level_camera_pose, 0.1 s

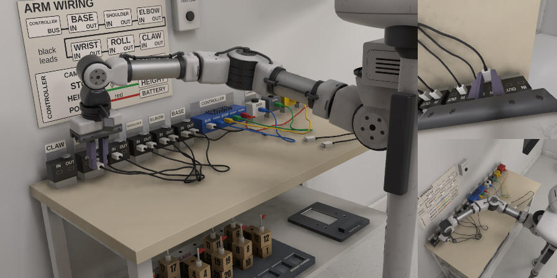R -288 400 1098, -11 98 13, -73 1 -68, 17. Base. Camera 460, -2 31 95, 100 6 0
R428600525489598513427501432017 B500500500

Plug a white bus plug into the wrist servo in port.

R426601527488598513426500432000
